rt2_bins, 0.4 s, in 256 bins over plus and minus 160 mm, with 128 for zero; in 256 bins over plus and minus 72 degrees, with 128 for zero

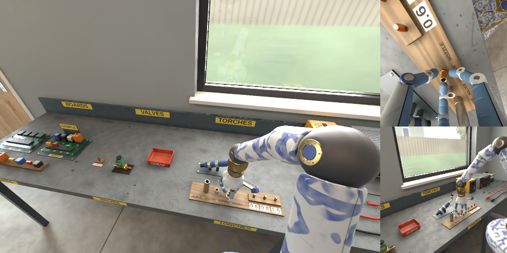R 446 62 37, -1 0 -100, -50 87 1, 26, tips 0 -21 147, 18 10 147, -18 10 146. Base. Camera 26 166 711, 78 14 -60, 17 -99 0

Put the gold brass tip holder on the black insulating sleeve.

0 128 128 126 128 128 128 209 128 129 128 127 128 128 128 128 128 128 128 128
